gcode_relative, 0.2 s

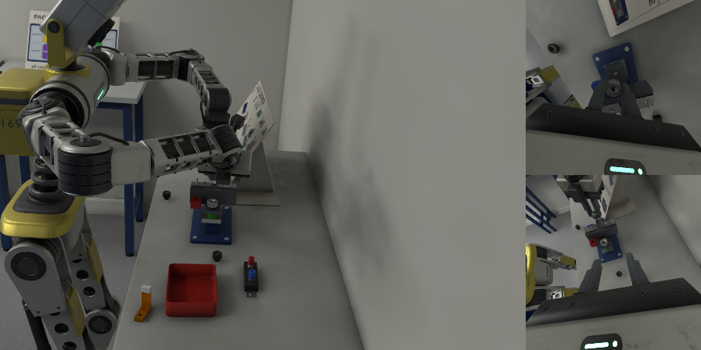R 420 -147 249, 7 74 -67, 100 -9 0, 44. L 389 107 138, -1 0 -100, 86 -52 -1, 26. Base. Camera 391 -1369 821, 8 90 -42, 100 -5 8

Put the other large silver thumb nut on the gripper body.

T2 G91 G1 X2.5 Y4.6 Z-13.9 A0.0 B-0.1 C0.3 S0.0
